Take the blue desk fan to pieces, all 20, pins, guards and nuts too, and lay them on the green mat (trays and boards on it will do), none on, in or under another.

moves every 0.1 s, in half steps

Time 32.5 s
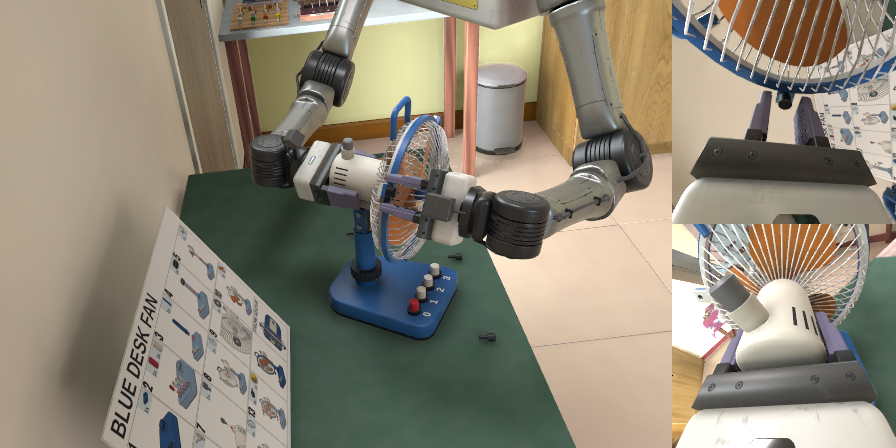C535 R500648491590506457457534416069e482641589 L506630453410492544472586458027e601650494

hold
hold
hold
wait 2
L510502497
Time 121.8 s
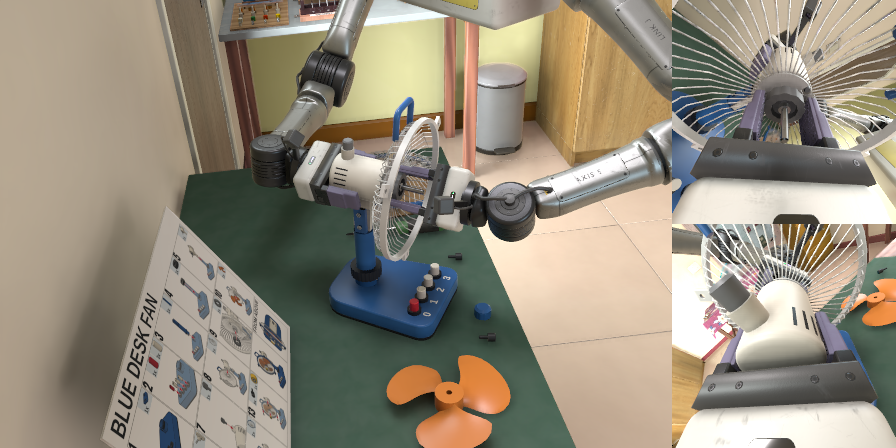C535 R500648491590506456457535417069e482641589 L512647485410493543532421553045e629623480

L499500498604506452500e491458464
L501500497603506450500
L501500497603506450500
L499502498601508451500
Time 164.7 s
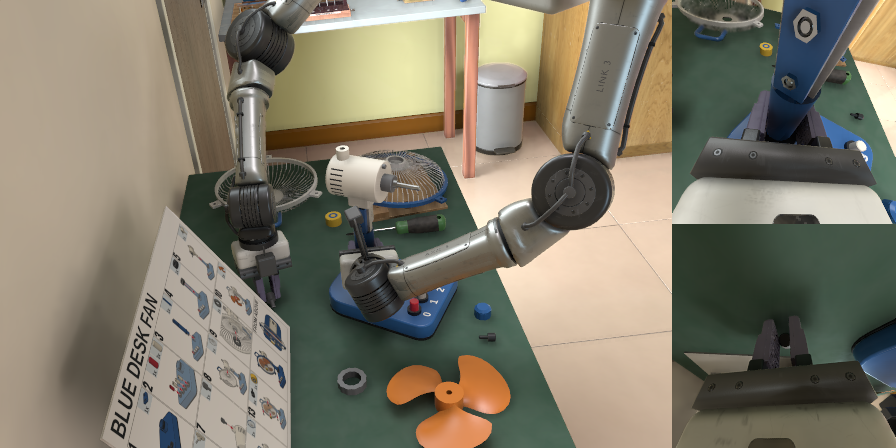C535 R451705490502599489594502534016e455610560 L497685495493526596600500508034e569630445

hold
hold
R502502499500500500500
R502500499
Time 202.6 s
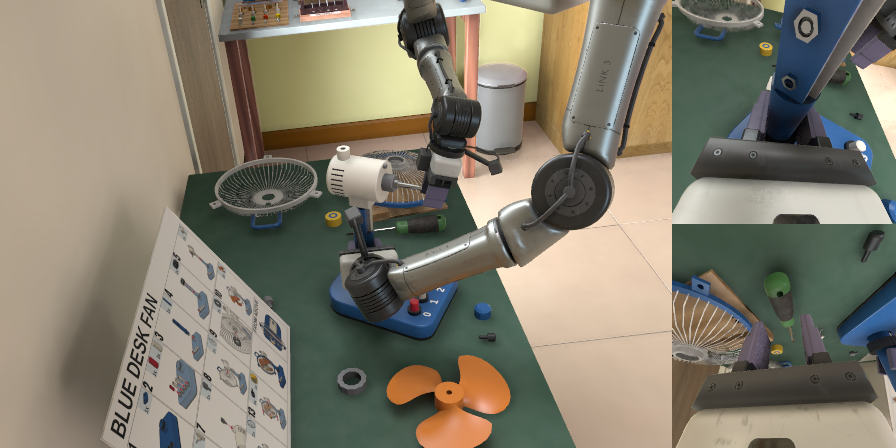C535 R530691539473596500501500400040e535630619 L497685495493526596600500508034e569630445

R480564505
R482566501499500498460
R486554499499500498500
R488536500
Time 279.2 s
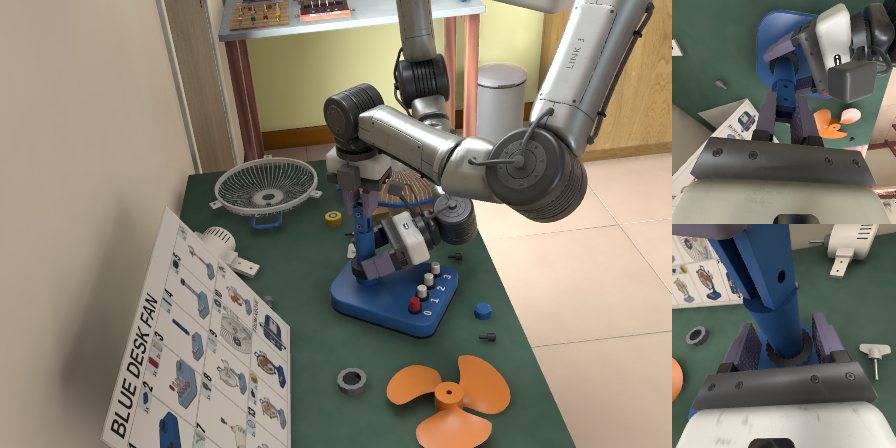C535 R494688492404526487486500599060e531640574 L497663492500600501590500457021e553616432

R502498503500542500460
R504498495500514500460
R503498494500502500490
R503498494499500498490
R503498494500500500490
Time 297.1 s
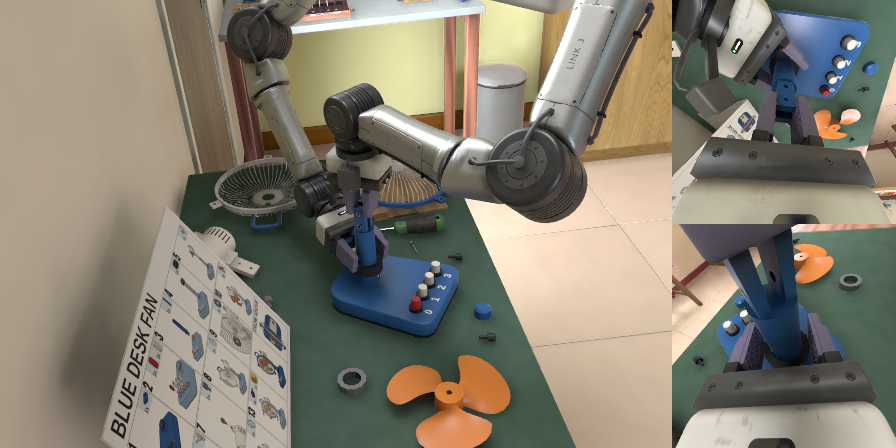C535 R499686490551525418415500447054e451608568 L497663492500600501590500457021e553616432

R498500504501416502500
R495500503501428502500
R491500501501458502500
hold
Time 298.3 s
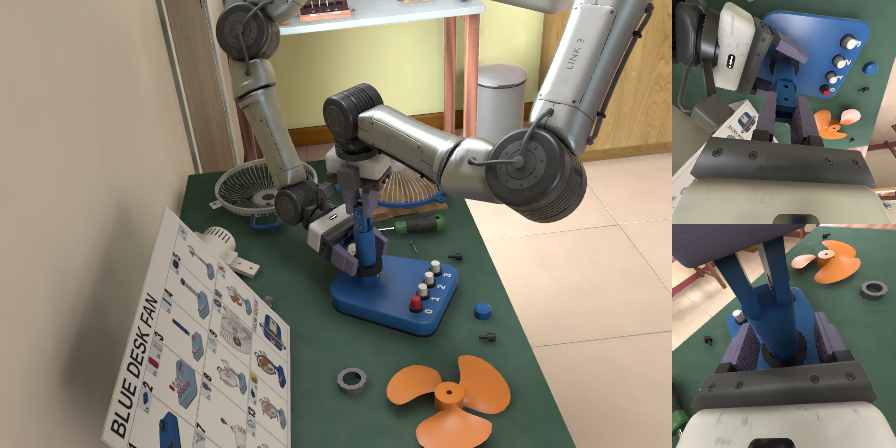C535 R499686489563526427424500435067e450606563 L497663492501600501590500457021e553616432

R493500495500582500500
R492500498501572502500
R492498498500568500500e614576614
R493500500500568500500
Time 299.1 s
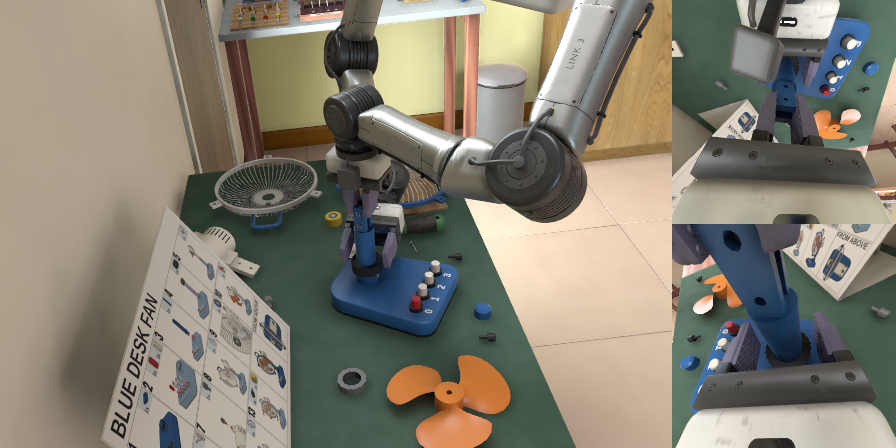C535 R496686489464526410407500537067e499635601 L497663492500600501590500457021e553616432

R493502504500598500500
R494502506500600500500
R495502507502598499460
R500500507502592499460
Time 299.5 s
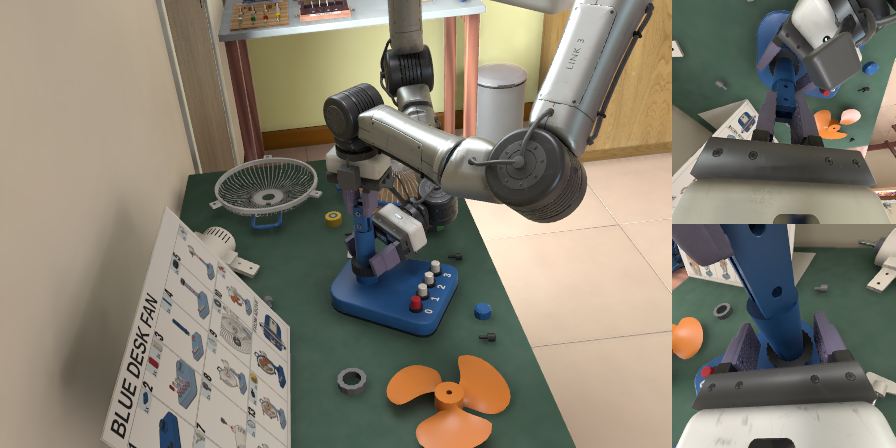C535 R494687490415526454452500588067e528640586 L497663492500600502590500457021e553616432

R501498506500576500460
R504498502500544500460
R505498493500516500490
R507498492500502500490
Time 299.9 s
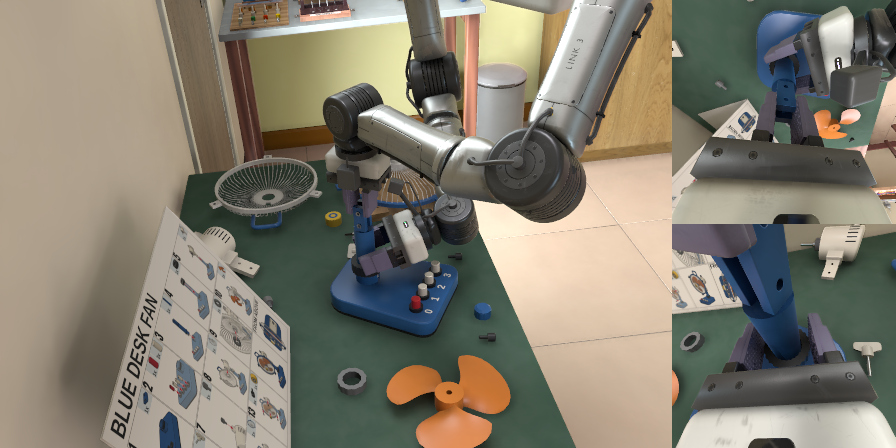C535 R494687492405526486485499599055e537640573 L497663492501600501590500457021e553616432

R506498490500500500490
hold
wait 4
R504498486497462499500
R506498483497424499500
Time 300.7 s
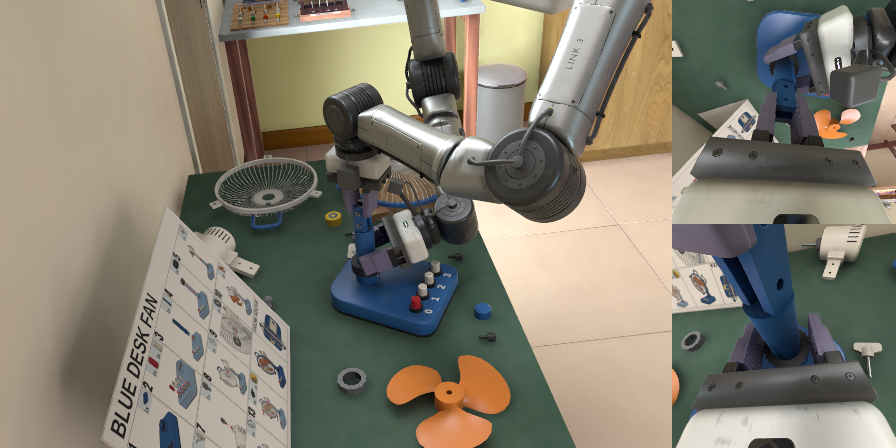C535 R494687492406526479478500597055e536640576 L497663492500600501590500457021e553616432

R508498482498404501500
R509498483498402501500
R510496485498402501500
R511496487498402501500
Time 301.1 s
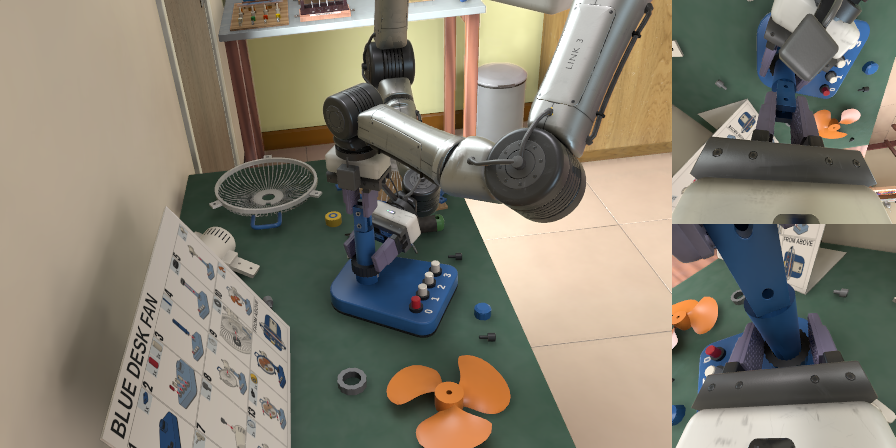C535 R495687490442526423420500560055e512638598 L497663492501600501590500457021e553616432

R512496489497406499500
R511496491497410499500e334446492
R510496494500420500500
R509496495500430500500
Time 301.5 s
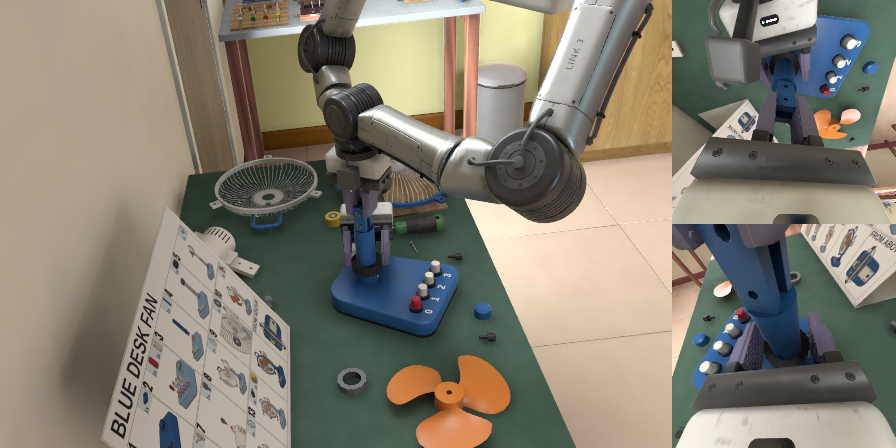C535 R497686489500526403400500500055e479627598 L497663492501600501590500456021e553616432

R507498496500436500500
R505498497500434500500
R503498498500432500500
R503498498500422500500
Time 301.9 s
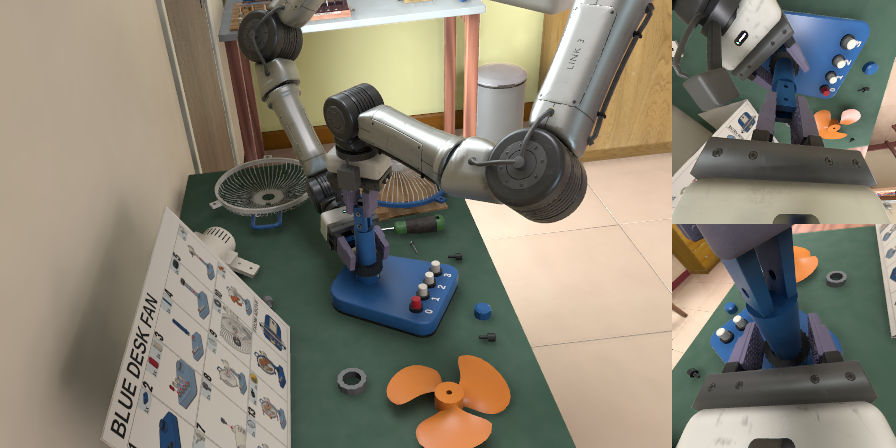C535 R499686490544526414411500454055e455612577 L497663492501600502590500457021e553616432

R503498501500414500512
R499498503500412500500
R497498502500424500500
R495498499500454500500
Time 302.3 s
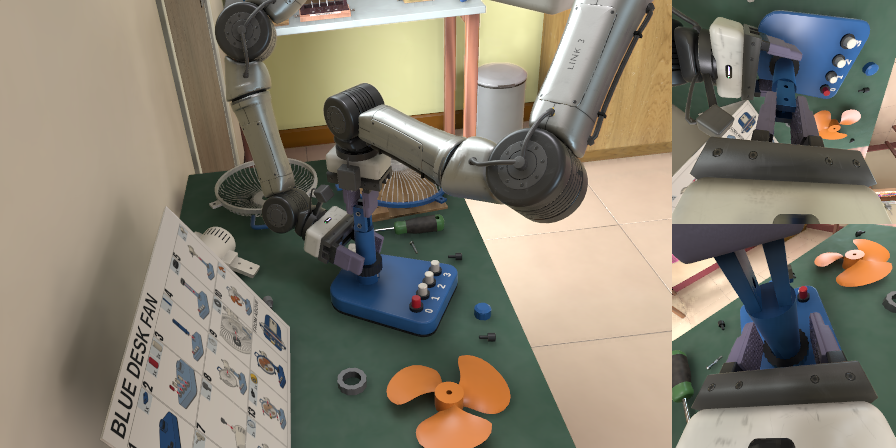C535 R499686491584526453452500413063e451600546 L497663492500600502590501457021e553616432

R499498498500482500500
hold
hold
hold
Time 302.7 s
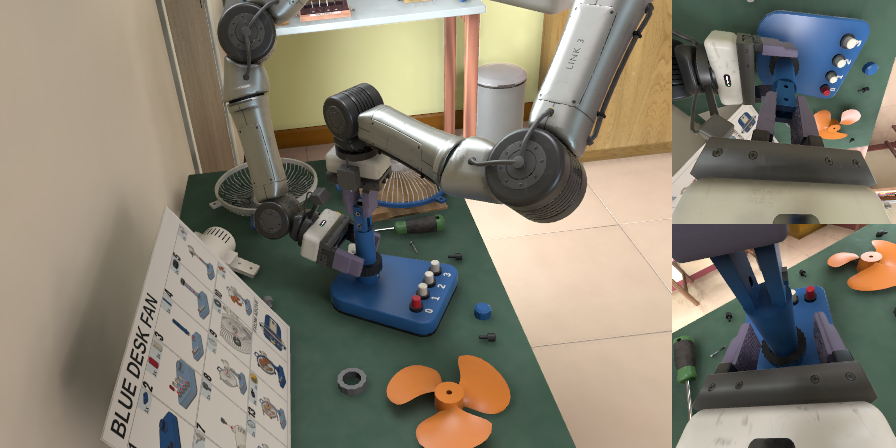C535 R499686491588526460458500409067e452600543 L497663492501600502590500457021e553616432

R501500497
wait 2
R501500497500506500500
R501500495500536500500
R499500494497570499500
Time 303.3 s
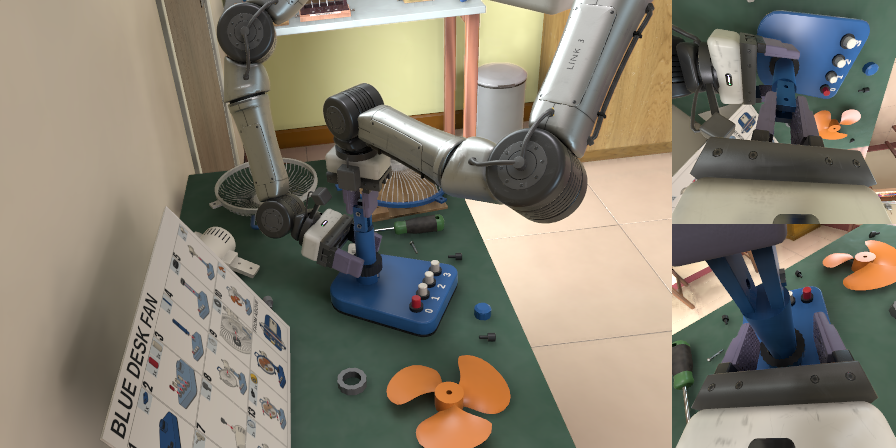C535 R499686490586526457455500411067e451600547 L497663492500600502590500457021e553616432

R497500495499590498500
R494500494500592500500
R493498495500584500500
R492500498500574500500
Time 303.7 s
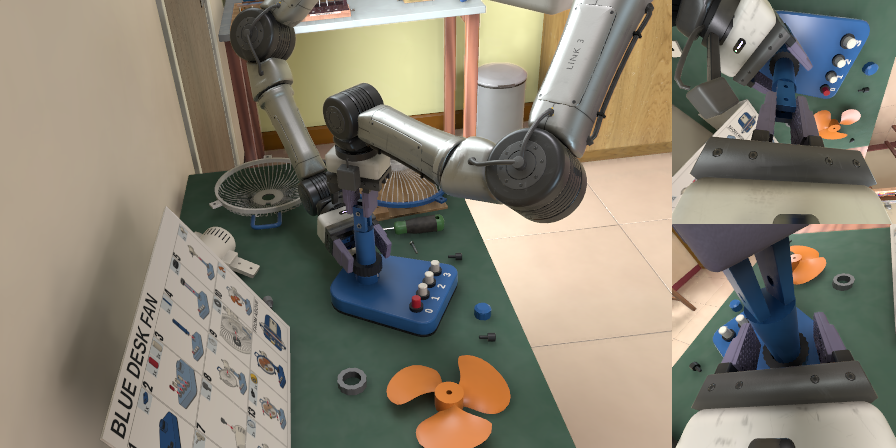C535 R499686489540525412409500459067e456613578 L497663492501600502590500457021e553616432

R492500498500568500500
R492500498500566500500
R493500500500570500500e652568576
R491500501500578500500
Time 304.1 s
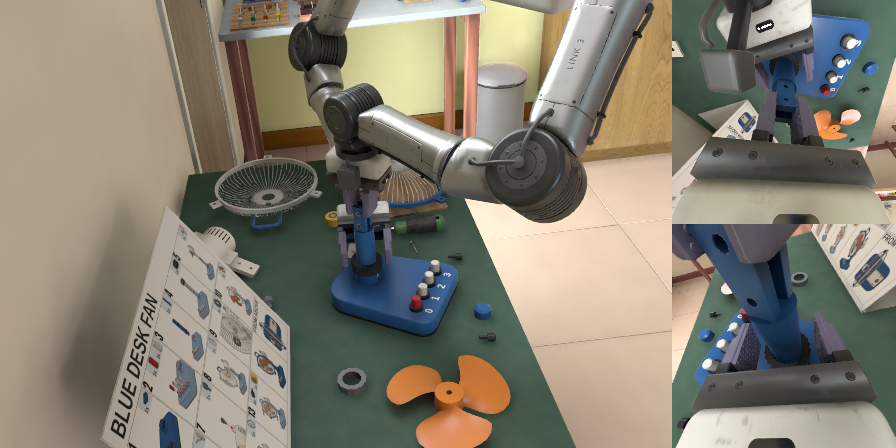C535 R497686489501526403400500499067e482629599 L497663492501600502590500457021e553616432

R491500501500588500500
R491502505500594500500
R491502505500598500500
R492502507502598499500e638528423
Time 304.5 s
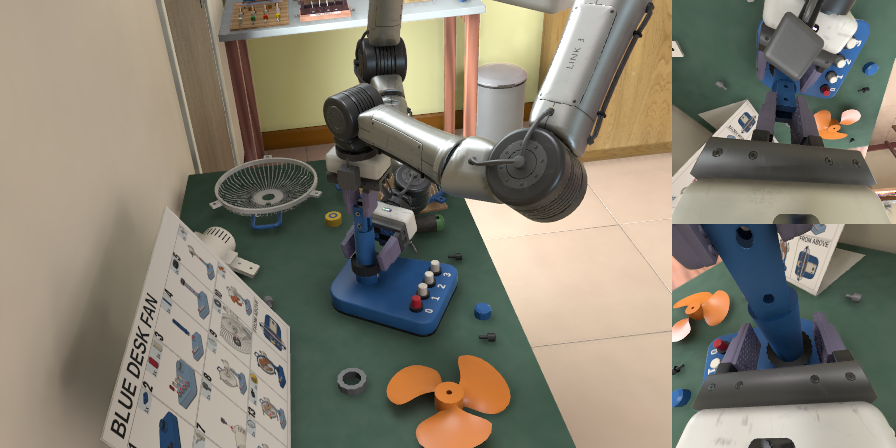C535 R495686490439525425423501564067e515638597 L497663492500600502590500457021e553616432

R496502505502596499460e623516404
R499500505502588499460
R502498503500572500460
R502498503500540500500
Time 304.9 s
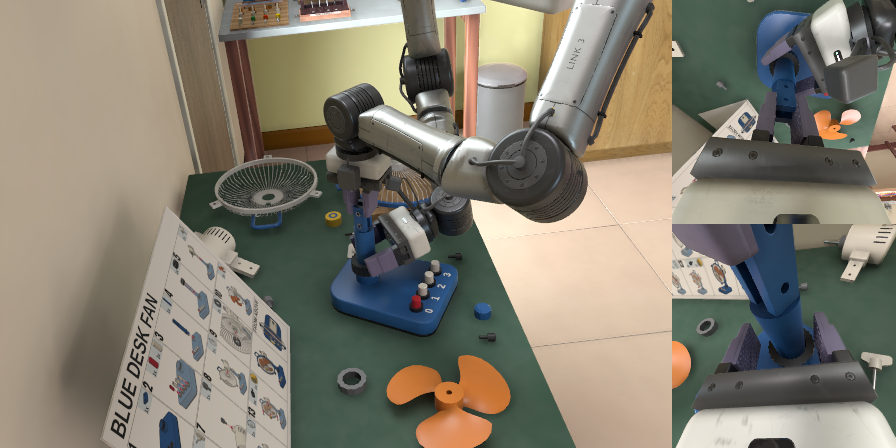C535 R494686491407526474473500596067e536640578 L497663492500600502590501457021e553616432

R501500502500514500500
hold
hold
hold
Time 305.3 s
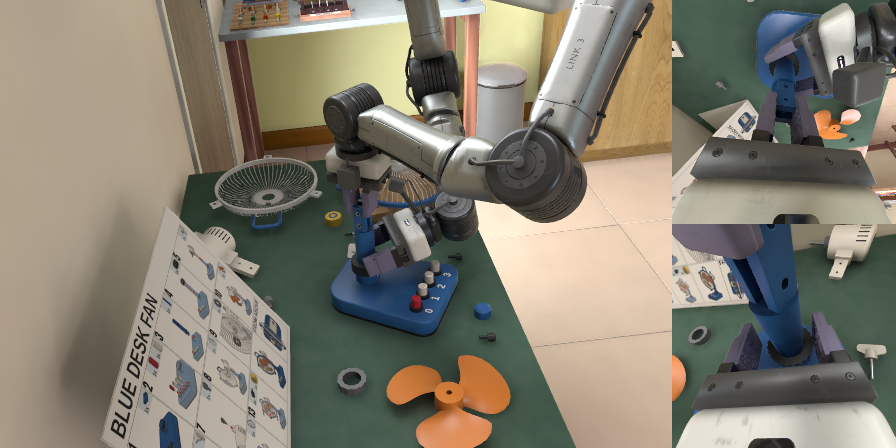C535 R494686492406526480479500598059e537640575 L497663492500600502590500457021e553616432

R500498493498500501460
R503498489498500501490
R501498490497498499490
R503498489497498499490
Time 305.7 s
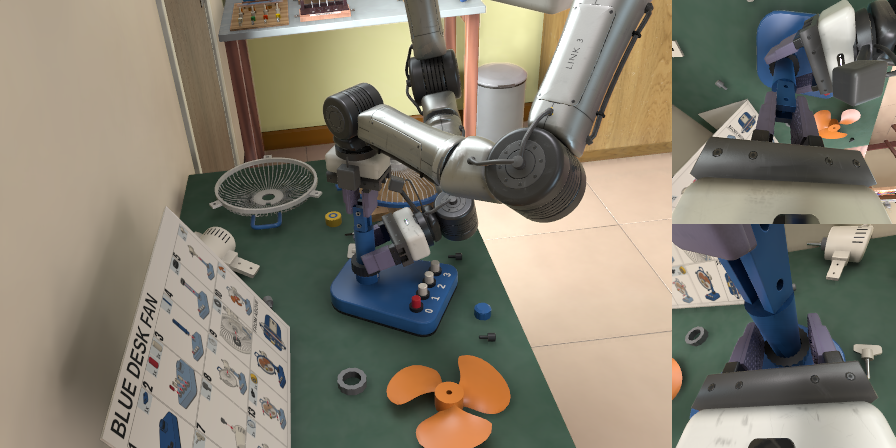C535 R494686493406526480480499598054e537640575 L497663492501600501590500457021e553616432

hold
R502498487497486499500
R500498484497452499500
R503498482497422499500
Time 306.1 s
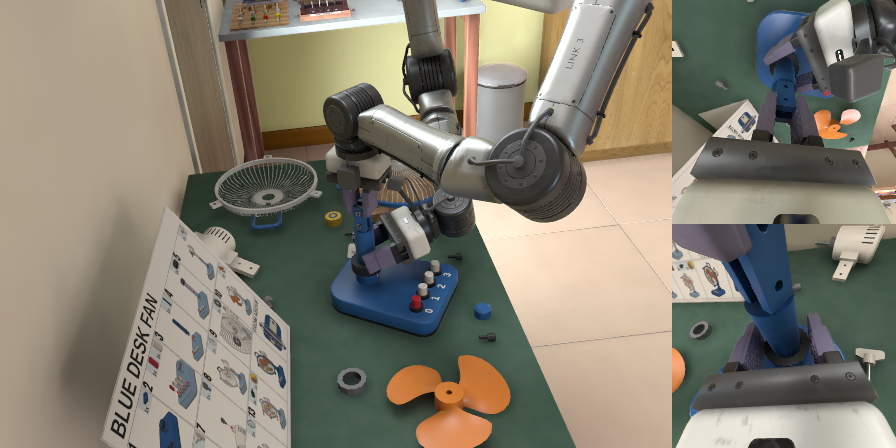C535 R494686492409526468467499594054e534640581 L497663492500600501590500457021e553616432

R503498482497408499500
R506498483497406499500
R506498483497404499500
R507498484497406499500
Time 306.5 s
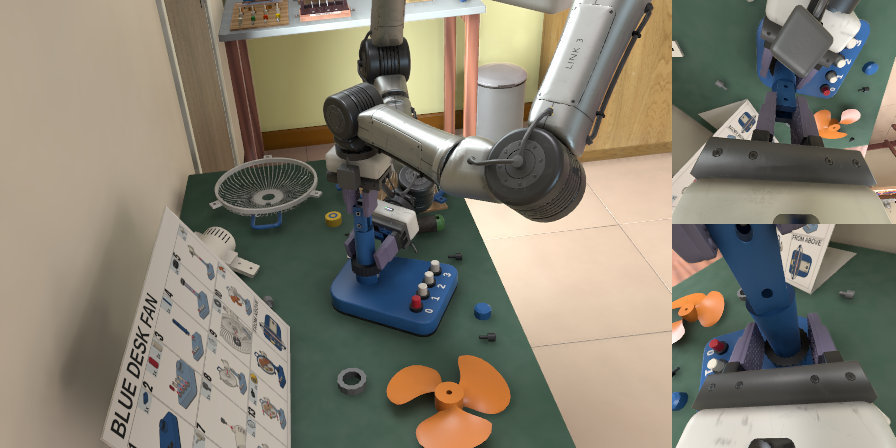C535 R496686491448526419415500553054e509637600 L497663493500600501590500457021e553616432

R508496486497410499500
R508496486497416499500
R507496489499426498500
R507494489499434498500
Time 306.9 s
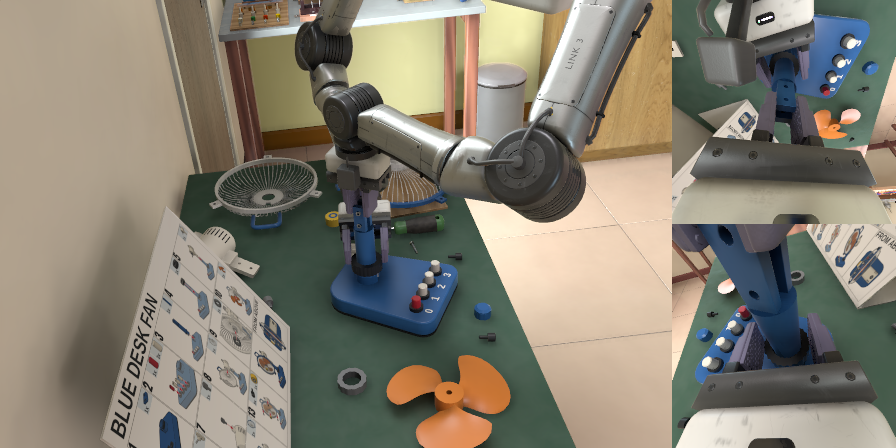C535 R497686490504526404400500496054e477626598 L497663492501600501590500456021e553616432

R507494492497438499500
R505494493497436499500
R506492494497430499500
R506490494497422499500
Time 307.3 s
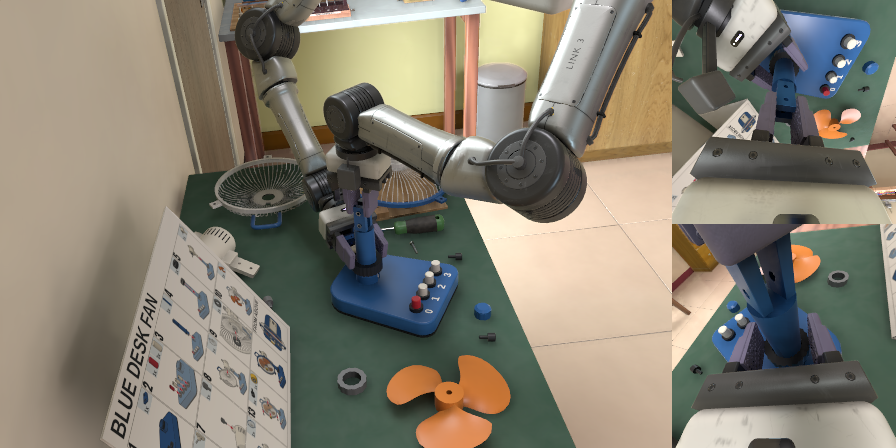C535 R498686490547527416412500452054e453611576 L497662492500600501590500456021e553616432

R505490497497416499500
R505488501497416499500
R502494503500434500500
R501498502503464501500
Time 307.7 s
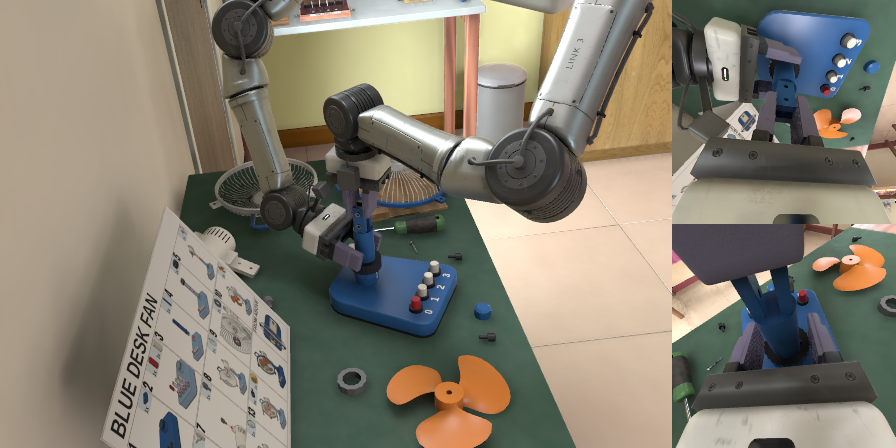C535 R499684491584526452450500413054e450599548 L497663492500600501590500457021e553616432

R500500500501488502500
hold
hold
L500500500500500500500
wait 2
R500500500
L500500500500500500525
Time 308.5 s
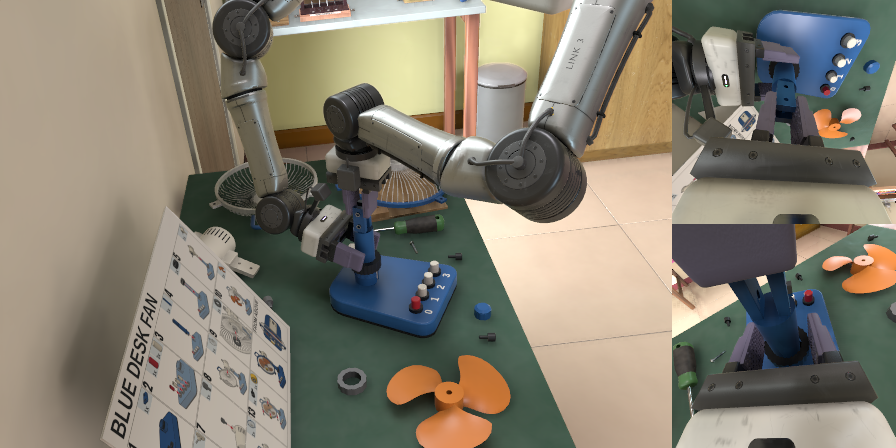C535 R499684491586526456455500411054e450598545 L497663492500600501590500457021e553616432

hold
hold
hold
hold
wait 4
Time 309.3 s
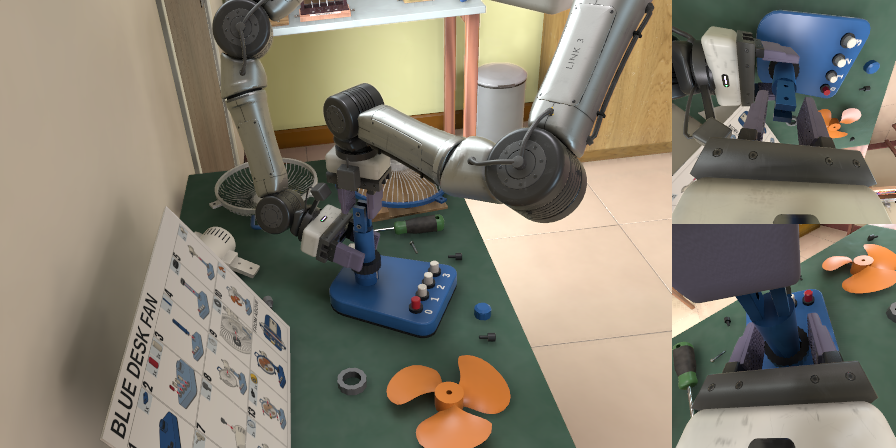C535 R499684491586526456455500411054e450598545 L497663492500600501590500457043e553616432

hold
hold
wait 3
L502492499
L501466497
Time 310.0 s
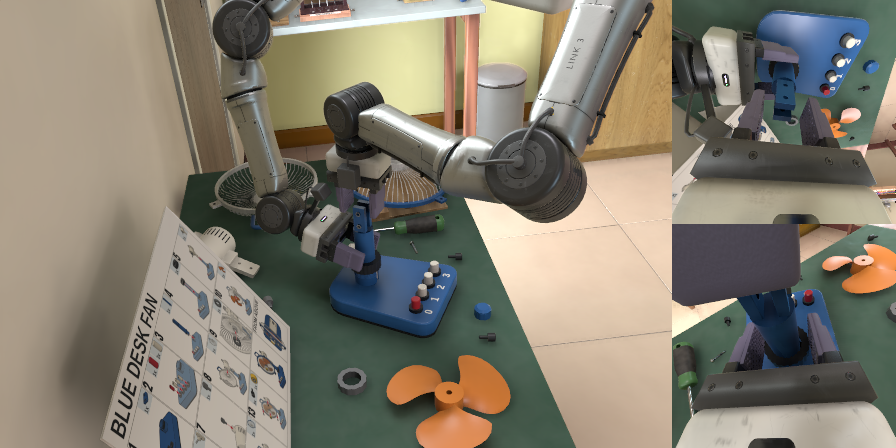C535 R499684491586526456455500411054e450598545 L497661492500600501590500457046e553616432

R500496500 L511446496503500498500
R500482500 L547450498520502491500
R500466500 L585466500535502485500
R502454499 L603478499542500481500
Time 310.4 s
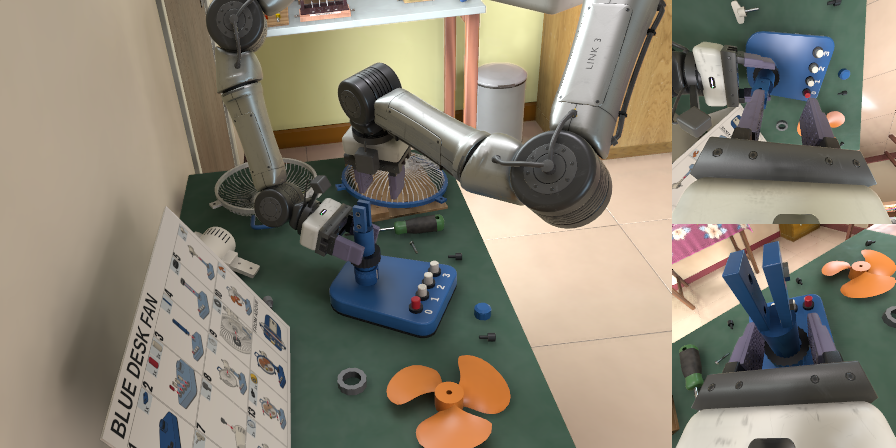C535 R499679491586527456455500411054e448595546 L509652491507598517590501456046e559614426

R500448500 L595484496538498478500e592510468
R498446501 L573490499530496480500e571508480
R498448501 L548494503520494486500e547504489
R500448500 L524498502509496492500
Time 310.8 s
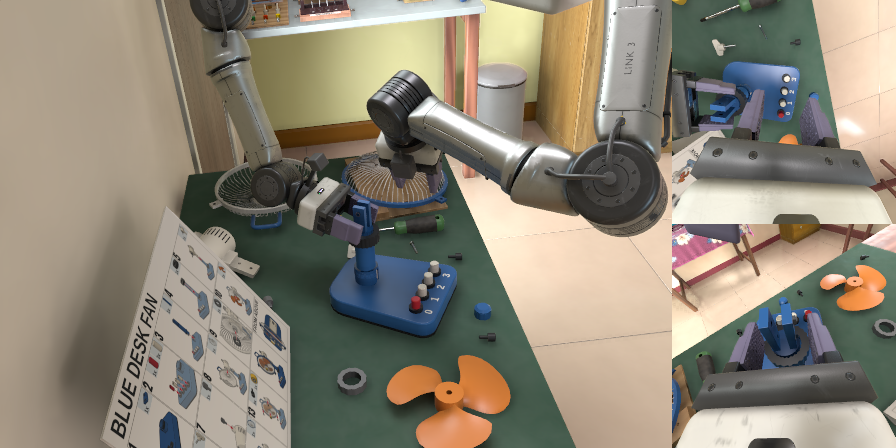C535 R499668491586527456455500411054e442586548 L522650491517592536591499459046e574616421

R500446500
R498446501
R498446501
R500442500
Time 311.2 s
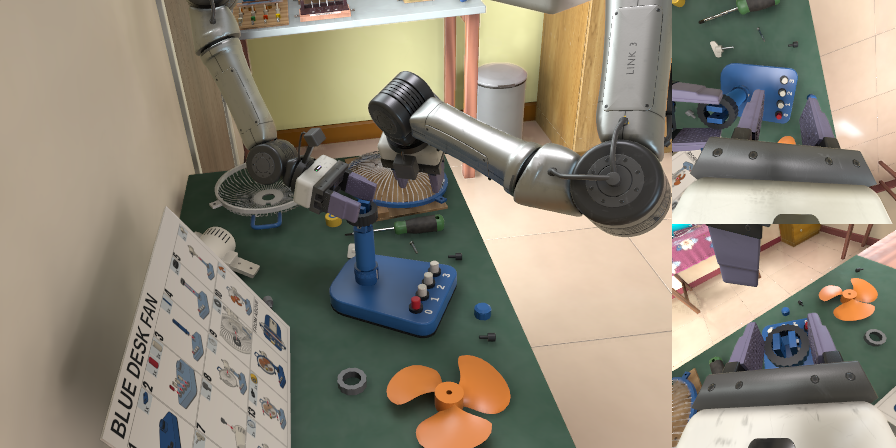C535 R499658491586527456455500411054e438577549 L523650491518592536591498459046e575616420

R499440498499504498500
R491444492497518499500
R477456483495534499500
R448478470494550497500
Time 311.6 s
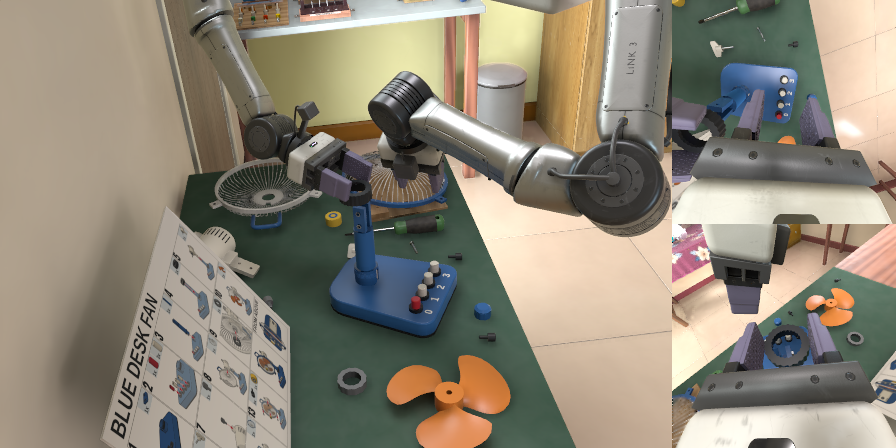C535 R496646488578525442441498419054e434571558 L523650491518592536591498459046e575616420

R420502461495560496500
R397524458500564496500
R388540461501564495500
R385554469504562495500
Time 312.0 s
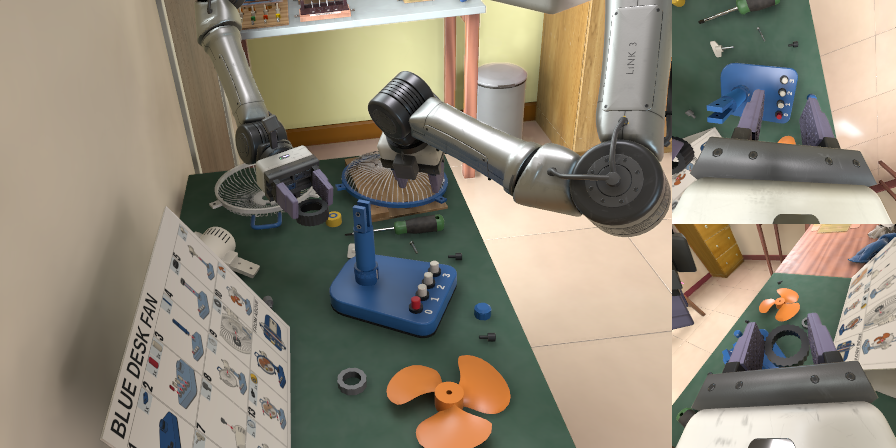C535 R475652480546522414412501453054e436583574 L523650491518592536591498459046e575616420

R386564478507560496500
R387572489507558496500
R392580497508558498500
R400588507511556498500
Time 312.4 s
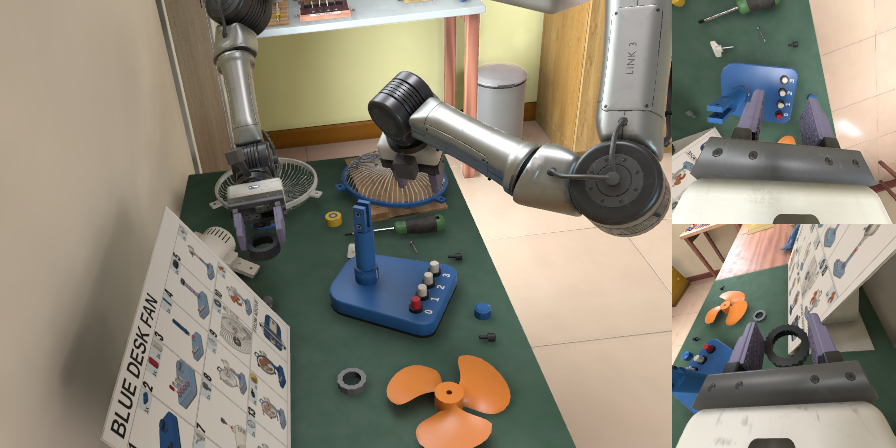C535 R452667478509527404400504492054e443597582 L523650491518592536591498459046e575616420

R406592510513554502500e566586518
R411598510515554505500
R422602508515552510500
R438604508517550513500
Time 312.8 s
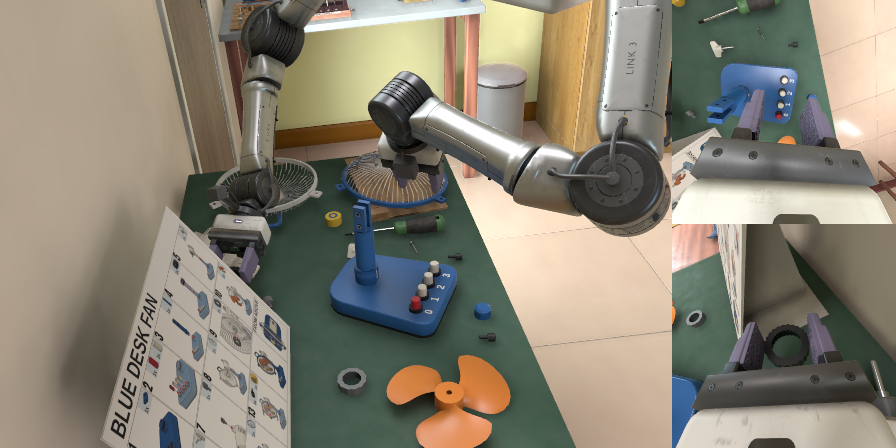C535 R435686480474535410404499528054e457614583 L523650491518592536591498459046e575616420

R456596507515542514500
R480576505510526510500
R492546502506512506515
R498522501
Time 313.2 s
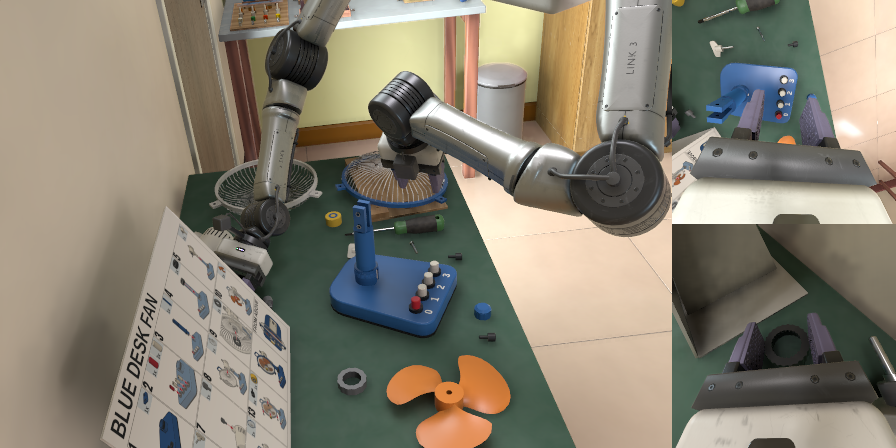C535 R430699481458539418410491542054e469624574 L523650491518592536591498459046e575616420

hold
R502502499
hold
hold
hold
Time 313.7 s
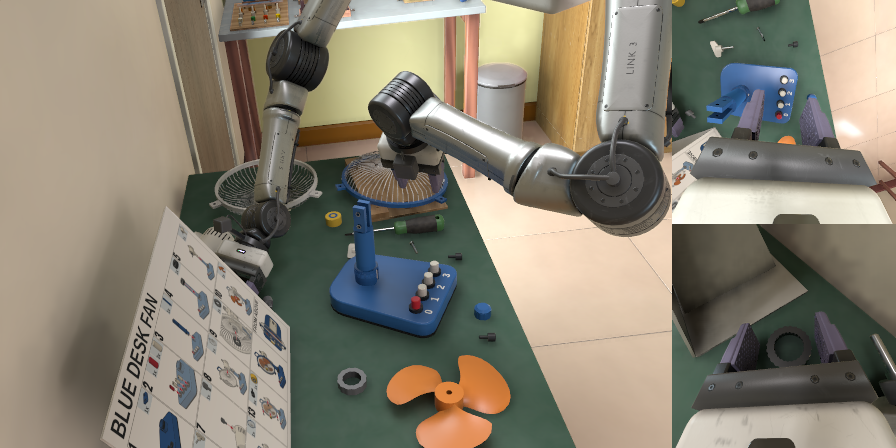C535 R431700481457539418410491543069e469624574 L523650491518592536591498459046e575616420

hold
hold
hold
R498502501
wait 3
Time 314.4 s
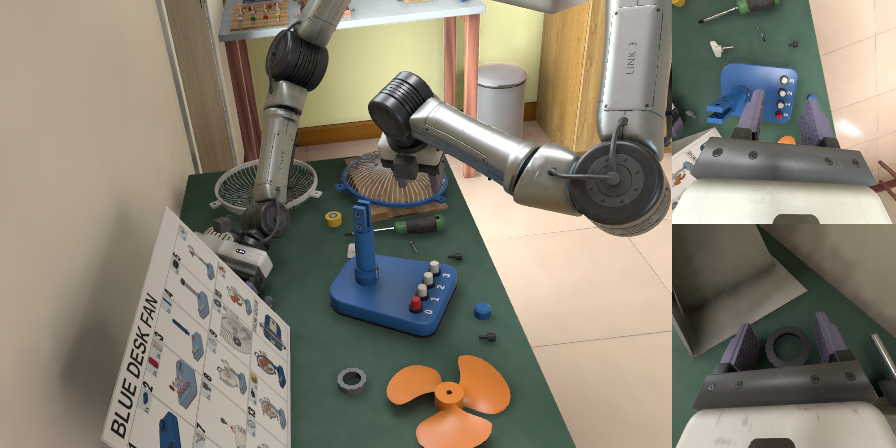C535 R430700481457539418410491543069e469624573 L523650491518592536591498459046e575616420

R507476512500500500497
R516452523501496497500
R536444539507476489500
R559448542512458481500
